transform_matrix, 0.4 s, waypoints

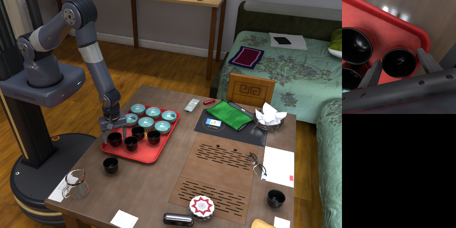R 450 -61 43, -1 0 -100, -73 -68 1, 76. Base. Camera 1055 -883 930, -30 74 -60, 92 38 1
matrix: 0.684 -0.729 -0.009 0.450 -0.729 -0.684 -0.004 -0.061 -0.003 0.010 -1.000 0.043; gripper: 0.076
base: 0.000 0.000 0.000

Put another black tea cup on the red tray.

matrix: 0.684 -0.729 -0.008 0.464 -0.729 -0.684 -0.004 -0.091 -0.002 0.009 -1.000 0.082
